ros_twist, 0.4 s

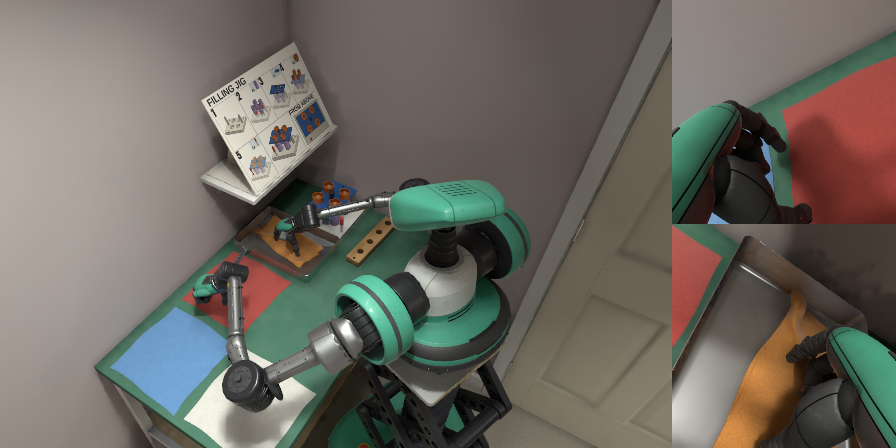R 625 68 19, 0 1 -100, 98 17 0, 63, tips 15 -6 125, 15 100 125, 7 43 74, -10 40 66, -21 39 59. L 539 385 61, 3 -3 -100, -84 -54 -1, 36, tips 15 -12 124, 15 -81 125, 6 -43 74, -10 -40 66, -22 -39 59. Base. Camera -395 659 1273, 56 -44 -70, -61 -79 1

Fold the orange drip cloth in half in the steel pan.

right_twist: {linear: {x: -0.004, y: 0.000, z: -0.002}, angular: {x: 0.00, y: 0.00, z: 0.02}}
right_gripper: {position: 0.063}
right_thumb: {thumb_x: 0.000, thumb_y: 0.000, thumb_z: 0.000}
right_index: {index_x: -0.003, index_y: 0.001, index_z: 0.000}
right_middle: {middle_x: 0.000, middle_y: 0.000, middle_z: 0.000}
right_ring: {ring_x: 0.000, ring_y: 0.000, ring_z: 0.000}
right_little: {little_x: 0.000, little_y: 0.000, little_z: 0.000}
left_twist: {linear: {x: 0.000, y: 0.000, z: 0.000}, angular: {x: 0.00, y: 0.00, z: 0.00}}
left_gripper: {position: 0.036}
left_thumb: {thumb_x: 0.000, thumb_y: 0.000, thumb_z: 0.000}
left_index: {index_x: 0.000, index_y: 0.000, index_z: 0.000}
left_middle: {middle_x: 0.000, middle_y: 0.000, middle_z: 0.000}
left_ring: {ring_x: 0.000, ring_y: 0.000, ring_z: 0.000}
left_little: {little_x: 0.000, little_y: 0.000, little_z: 0.000}
cmd_vel: {linear: {x: 0.000, y: 0.000}, angular: {z: 0.000}}
